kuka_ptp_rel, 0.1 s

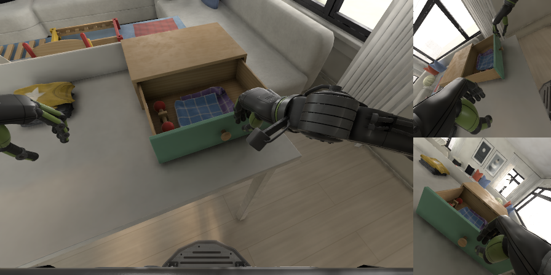R joints 66 52 -67 140 41 -74 57, 411 -91 1004, 23 12 -97, 85 46 26, 8, tips 15 35 124, 21 58 125, 4 59 125, -13 59 122, -28 61 109. L joints 117 102 -94 135 106 -73 -5, 305 313 1061, 0 -1 -100, -76 65 0, 42, tips 15 -19 124, 21 -75 125, 4 -75 126, -13 -76 122, -28 -77 109. Torso joints 418. Base. Head 0 54. Camera 94 1 1377, 59 0 -81, 0 -100 0

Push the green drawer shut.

R: PTP_REL {A1 -1.23, A2 -0.24, A3 -0.70, A4 -0.93, A5 -1.71, A6 1.10, A7 -0.21}
R: GRIP(8.4)
L: GRIP(41.9)
